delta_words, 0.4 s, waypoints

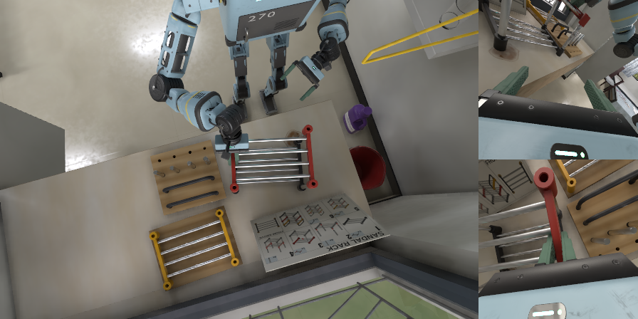R -28 997 156, 2 87 -50, -100 0 -5, 14. L 216 1078 476, -69 24 -68, -71 -38 59, 110. Base. Camera 1190, -1 99 16, 100 1 0

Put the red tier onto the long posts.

R down 6 away 2 tipright 1 close 13 L left 1 tipaway 0 B500500500
